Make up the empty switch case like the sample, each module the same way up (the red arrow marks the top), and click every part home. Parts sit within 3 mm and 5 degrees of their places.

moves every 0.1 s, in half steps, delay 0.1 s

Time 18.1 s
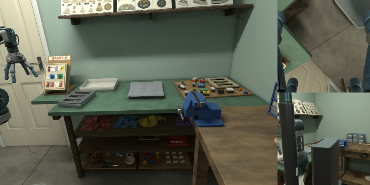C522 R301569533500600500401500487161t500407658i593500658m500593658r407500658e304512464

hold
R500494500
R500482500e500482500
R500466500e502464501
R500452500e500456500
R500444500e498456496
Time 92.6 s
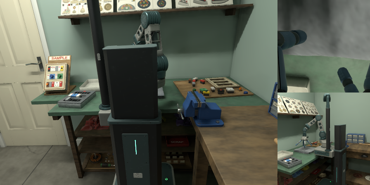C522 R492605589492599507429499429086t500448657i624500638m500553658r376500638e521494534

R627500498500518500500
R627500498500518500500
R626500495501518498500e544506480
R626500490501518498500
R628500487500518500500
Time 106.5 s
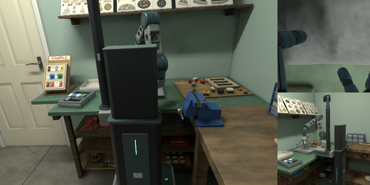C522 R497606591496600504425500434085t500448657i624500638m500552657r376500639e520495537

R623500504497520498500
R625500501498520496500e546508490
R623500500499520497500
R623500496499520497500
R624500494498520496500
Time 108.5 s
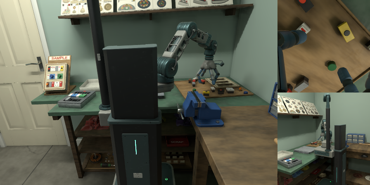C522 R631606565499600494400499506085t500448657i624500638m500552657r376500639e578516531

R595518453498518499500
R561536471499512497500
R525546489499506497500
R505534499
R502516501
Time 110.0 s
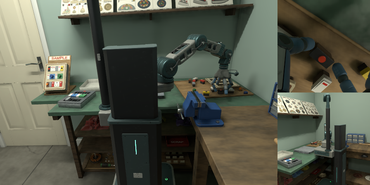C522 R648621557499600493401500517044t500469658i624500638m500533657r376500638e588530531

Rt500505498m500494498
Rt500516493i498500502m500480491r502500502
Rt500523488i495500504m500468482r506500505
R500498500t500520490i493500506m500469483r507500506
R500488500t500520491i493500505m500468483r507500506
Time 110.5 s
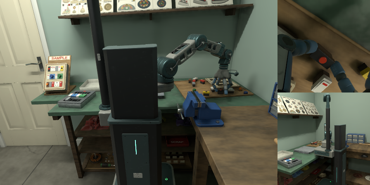C522 R648621557499600493401500517039t500473656i622500639m500530657r378500640e588530531

R500476500t500521490i493500505m500465480r507500505
R499458502t500522490i493500505r507500505
R494444503i494500504r507500505e488478493
R472432512498496499500i494500504r507500505e474460494
R447428523498490499500t500521490i494500504r507500504
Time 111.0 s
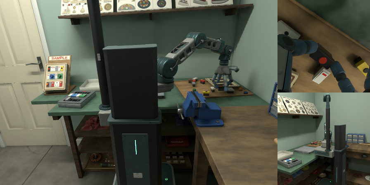C522 R647611557499600493401500517039t500473656i611500647m500530657r390500649e585523530

R417452539500484500500r503500502
R395484550499482502500i495500503r502500501
R385498553499482502500i495500503r503500501
R383500554499480502500i495500503r502500501
R383500554499480502500i496500503r503500501
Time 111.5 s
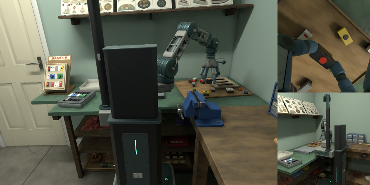C522 R621603569501600493400501502039t500473656i604500652m500530657r397500653e568508532

R384500552501480503500i495500503r504500502
R382500547501482503500
R381498544499482502500r504500502
R379498540499480502500
R379500536499480502500
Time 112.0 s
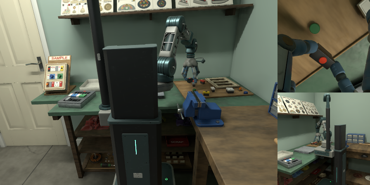C522 R592603581502600493401501485039t500473656i599500655m500530657r401500655e554502534

R378500530499482502500
R377500528500482500500
R375500524500480500500e454490499
R374500521499480502500
R376500518499482502500
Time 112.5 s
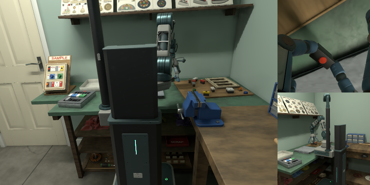C522 R559603589504600493405502467039t500473656i598500655m500530657r402500656e540498535

R375500520501482503500
R374500514501480503500
R374500510499480502500
R376500511499482502500
R374500510499482502500
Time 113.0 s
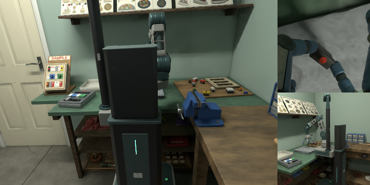C522 R524603593504600494413501451039t500473656i598500655m500530657r402500656e527496538

R375500508499480502500
R372500509500480500500
R373500507500482500500
R373500507499482502500
R374500505499480502500
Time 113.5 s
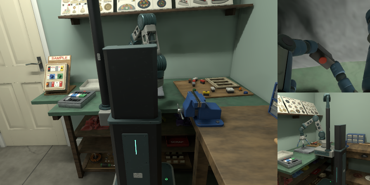C522 R490603595506600494423501437039t500473656i598500655m500530657r402500656e512497545

R375500503502480501500
R374500501502480501500
R373498500499480502500
R374500498499482502500
R373500495502482501500
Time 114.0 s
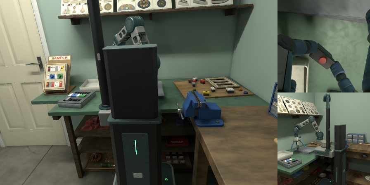C522 R455603596506600495436500423039t500473656i598500655m500530657r402500656e492500553

R373500491502482501500e422528515
R375500487499480502500t500520491i499500500m500464479
R377500484499480502500
R375500480502482501500
R376500474502482501500
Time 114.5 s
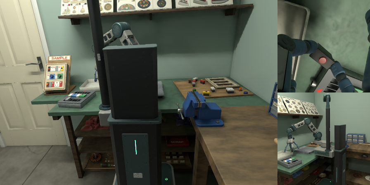C522 R417603592507600496452500412039t500472656i597500656m500530657r402500656e464509558

R377500472501480503500
R378500470501480503500
R377500469502482501500
R381500470500482500500
R391504473500482500500
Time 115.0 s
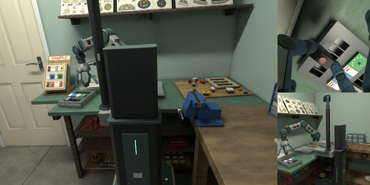C522 R384602584508600497468500405039t500472656i597500656m500530657r402500656e439519555

R421518481501486503500
R454530487501492503500
R483524497
R496512500
R500504500502500501500
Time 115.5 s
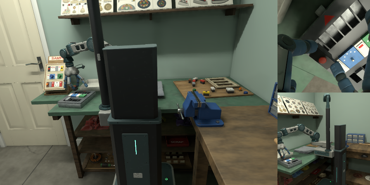C522 R369607580508600497477499403039t500472656i597500656m500530657r402500656e428526554

hold
hold
R502508501499500502500
R501516503498500503500
R501518503
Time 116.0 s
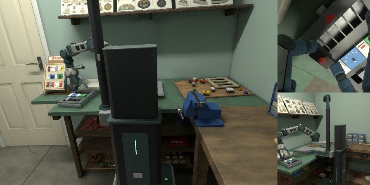C522 R369608580507600498477500403039t500472656i597500656m500530657r402500656e428526554

R500516500
R501516498
R502516501
R502522501
R500526500
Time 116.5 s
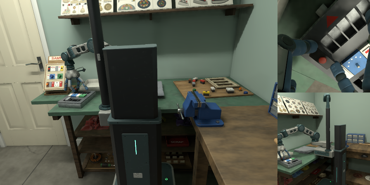C522 R369614581506600497477499403039t500472656i597500656m500530657r402500656e428528555

R500518500
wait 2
Rt500510496m500481491
Rt500499500m500499500
Rt500498500m500502500
Rt500496500m500504500
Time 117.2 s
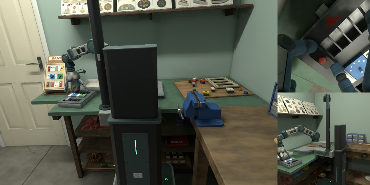C522 R369616581506600497477499403041t500471656i597500656m500531657r402500656e428529555

Rt500496500m500504500
Rt500496500i502500499m500504500r498500499
Rt500496500
Rt500496501m500504501
R500490500
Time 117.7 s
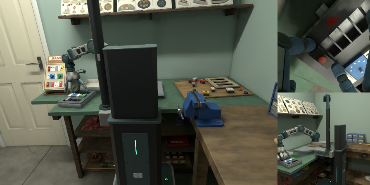C522 R369617581506600497477499403048t500467656i598500655m500534657r401500655e428529555

R500470496
R493464480i509500496m500501500r492500495
R483480453i513500492r485500491
R480500451i515500491r483500489
R489510475t500499501i514500490r484500489
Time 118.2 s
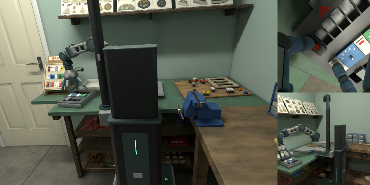C522 R366611574506600497477499403053t500465657i608500650m500537657r391500649e428526552

R499516495i510500493r489500492
R502520501i509500493r493500494
R503520499r497500497
R500520500t500498501
Rt500497501
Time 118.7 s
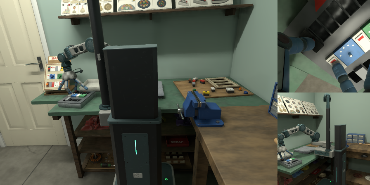C522 R365613573505600499477500403052t500466656i623500639m500537657r377500639e426526551

R501518498
Rt500496502
Rt500496502
R502508501t500481502m500515501
R502490501t500475501m500520500e507504509
R522476510496504500500t500473501i500500499m500516500r499500499
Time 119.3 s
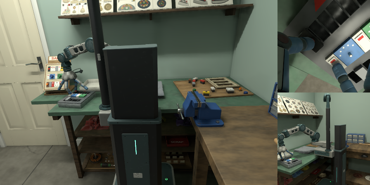C522 R365613572506600499477500403067t500457657i624500639m500543658r377500639e427527550

R556466519497508501500t500492500m500506500
R588472528499514502500t500504500i501500499m500499500
R607486535499518502500t500508500
R616496540499518502500m500499500
R618498539498518499500
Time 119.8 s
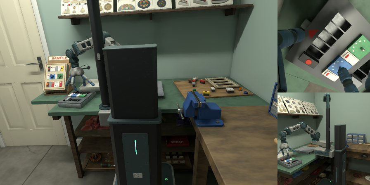C522 R385607579504600497466499406087t500446658i624500638m500552658r376500638e447515555

R619500535498518499500
R620500533500518500500
R621498531500520500500
R622498525500520500500
R622500521501518498500
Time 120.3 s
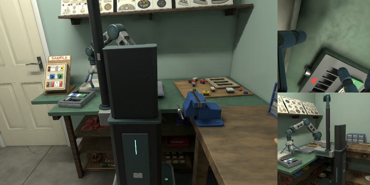C522 R418607589503600497450499414086t500448658i624500638m500552658r376500638e472506556

R624500514499518497500
R624500510498518499500
R623500504500518500500
R623500500500520500500
R625500497500520500500
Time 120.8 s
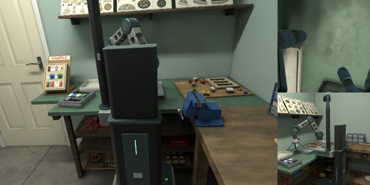C522 R452607592502600497436499423086t500448658i624500638m500552658r376500638e494500551

R624500494501518498500
R623498488501518498500
R621498483500518500500
R622500481500518500500
R623500477499520497500e566496455
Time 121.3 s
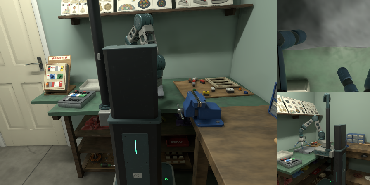C522 R482607589501600498424499435086t500448658i624500638m500552658r376500638e511496543

R622500474499520497500
R621500471500518500500
R619500470500518500500
R619500467500520500500
R619500463501520498500
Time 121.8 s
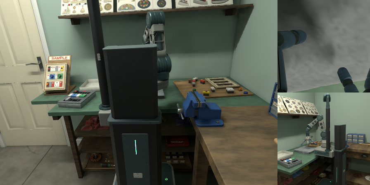C522 R518607581500600498413499451086t500448658i624500638m500552658r376500638e530494528

R618500460501518498500
R617500459501518498500
R616500457500520500500
R615500454500520500500
R613500450501518498500
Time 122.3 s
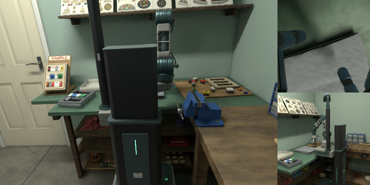C522 R550607570499600498406499467086t500448658i624500638m500552658r376500638e540494518

R609500448501518498500
R609500444501520498500
R611500442501520498500
R606502442501518498500
R601506443501518498500
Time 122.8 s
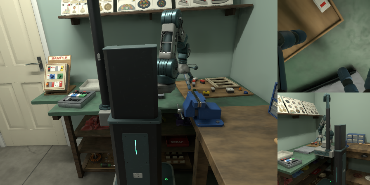C522 R578607557499600500402499483086t500448658i624500638m500552658r376500638e547495512

R579518456501516498500
R545536475498510499500
R517540491498504499500
R503524499
R500508500
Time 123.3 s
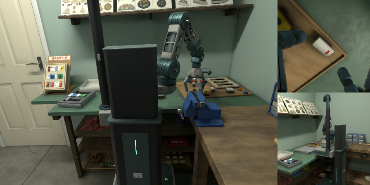C522 R595614547499600500400499494086t500448658i624500638m500552658r376500638e558499512

hold
hold
hold
hold
R498518499501500498500t500512500m500488500
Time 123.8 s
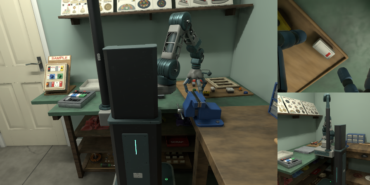C522 R595615547500600500400500494086t500448658i624500638m500552658r376500638e558499513

R498536499
R498532499t500513500m500488500
R500518500t500513500m500487500
Rt500513500m500487500
R500502500t500503499m500495499r500500501
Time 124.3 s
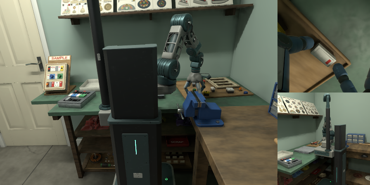C522 R595621547500600500400500494047t500468658i624500638m500534658r376500638e561501515

Rt500512495i496500504m500482493r503500503
Rt500508497i498500501m500490496r501500501
Rt500517494i495500504m500477490r505500504
Rt500525488i495500504m500464480r507500506
R500498500t500526486i493500505m500460476
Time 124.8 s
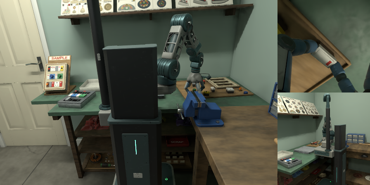C522 R595621547500600500400500494039t500472656i619500642m500530657r380500642e561501515

R500488500i493500505r507500505
R500474500500502500500t500525487i493500505r507500505
R498458499i493500505r507500505
R495446504i493500505r507500505
R475434515500506500500i493500504r507500505e460480470
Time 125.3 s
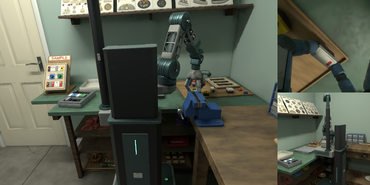C522 R595613547500600500400500495038t500473656i609500649m500530657r391500650e556498511

R449430532500516500500i493500504r506500504
R421452549500522500500i492500504r503500502
R398484563499526502500i493500504r500500499
R389500567499528502500
R388500564499528502500i497500502r501500500
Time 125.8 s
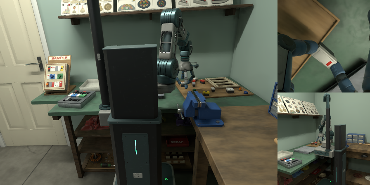C522 R576603559501600500401501513038t500473656i600500655m500530657r396500653e545494509

R388500560501528503500i498500501r505500503
R385500558501530503500r507500504
R383500554500530500500
R383500550500528500500t500524488r502500501
R382500547501528503500
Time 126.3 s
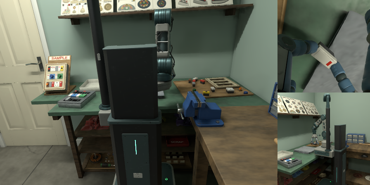C522 R541603576501600500409501542038t500473656i597500656m500530657r401500656e533493519

R381500544501528503500
R380500543499528502500
R377500539499528502500
R378500535502530501500
R377498532502530501500
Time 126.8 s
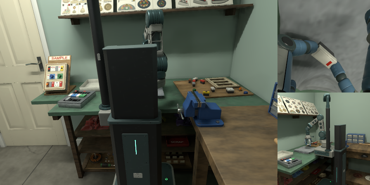C522 R511603586501600500422501563038t500473656i597500656m500530657r401500656e524493529

R376498529501528503500e451506548
R375500527499528502500e446508549
R376500522500528500500e438508547
R372500520502528501500
R374500514502528501500
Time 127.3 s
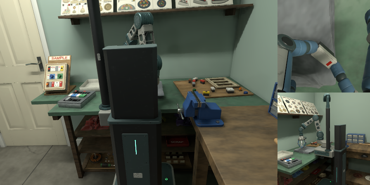C522 R477603593501600500442501581038t500473656i597500656m500530657r401500656e509495542

R376500511501530503500
R373500507501528503500
R372500501502528501500
R372500497502528501500
R373500491502528501500
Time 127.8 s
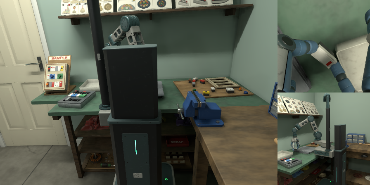C522 R439603595501600500469500595038t500473656i597500656m500530657r401500656e482499553

R375500485502528501500
R375500480501530503500
R375500476501528503500
R377500472502528501500
R378500468502528501500
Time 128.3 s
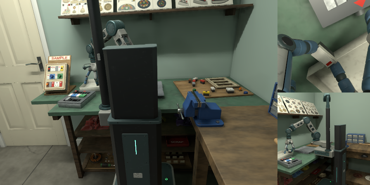C522 R405603589501600500496500600038t500473656i597500656m500530657r401500656e458504554

R378500463502528501500
R381500465501528503500
R391502469501526503500
R421518477500520500500
R454530487500512500500
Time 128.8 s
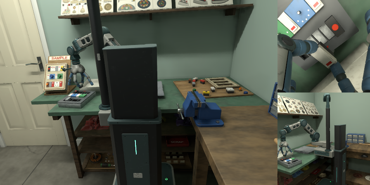C522 R375604580501600500521500598038t500473656i597500656m500530657r401500656e435513551

R481526496501506503500
R496512500
hold
hold
R502500501
hold
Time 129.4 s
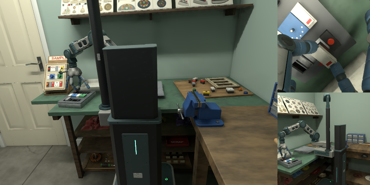C522 R373608579500600500523500597038t500473656i597500656m500530657r401500656e433515551

hold
hold
Rt500523490i513500493m500459475r489500493
Ri516500491r486500491
Ri515500491r485500491
Ri512500492m500461476r485500489
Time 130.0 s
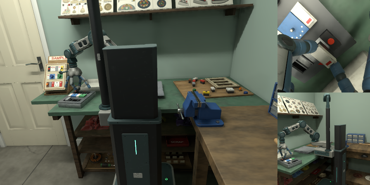C522 R373608579500600500523500597038t500472657i607500651m500529656r393500651e433515551

Ri509500493r488500491
Rt500525488i507500494r494500495
Ri505500495r495500495
Ri505500495r495500495
hold
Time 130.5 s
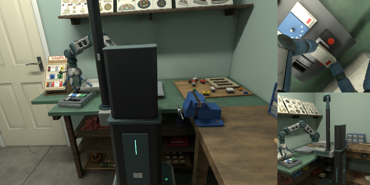C522 R373608579500600500523500597038t500471657i621500641m500528656r377500639e433515551

hold
R501508498497498501500
R503516499495498501500
R502518501
R502516501
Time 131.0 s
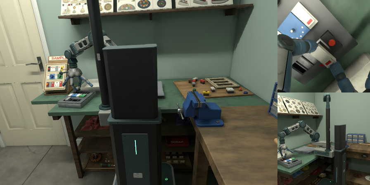C522 R373610579500600498522502597038t500471657i624500638m500528656r374500636e433516552

R501516498
R501518498
R500522500
R500524500e499516506
R500516500
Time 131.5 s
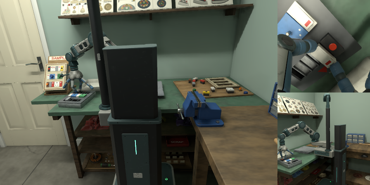C522 R373616579500600498522502597038t500471657i624500638m500528656r374500636e432519554

hold
hold
Rt500513495i501500499m500479490
Rt500499500i499500500m500499500
Rt500498500i499500500m500502500
Rt500496500i500500501m500504500
